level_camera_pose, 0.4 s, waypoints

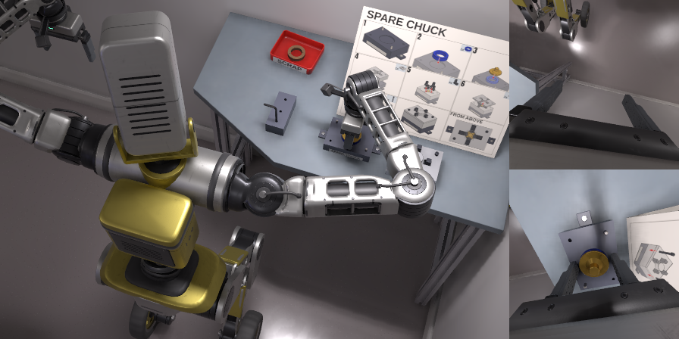R 219 1364 831, 0 100 0, 34 0 94, 60. L -476 1174 961, 0 100 0, -95 0 31, 110. Base. Camera 1408, -2 88 47, 100 2 0
R555841458500600500534500594060 L381793490500600500405500531110 B500500500

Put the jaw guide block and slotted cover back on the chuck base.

R557829457500600500534500594074
